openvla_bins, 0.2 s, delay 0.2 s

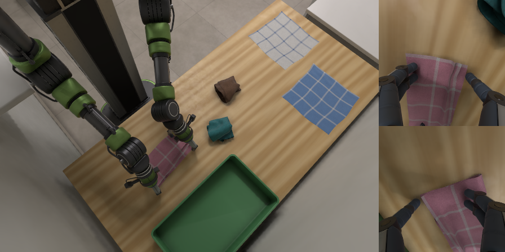R -150 217 932, 0 35 94, -53 -80 29, 85, tips 0 -51 145, 12 51 147, -12 51 147. L -27 64 987, 0 33 94, 79 58 -21, 93, tips 0 55 145, 12 -55 147, -12 -54 147. Base. Camera 1750, 1 -33 -94

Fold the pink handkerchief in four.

128 128 128 128 128 128 169 128 128 128 128 128 128 128 128 128 125 125 126 118 139 124 169 128 126 128 128 129 128 128 129 128 128 128 128
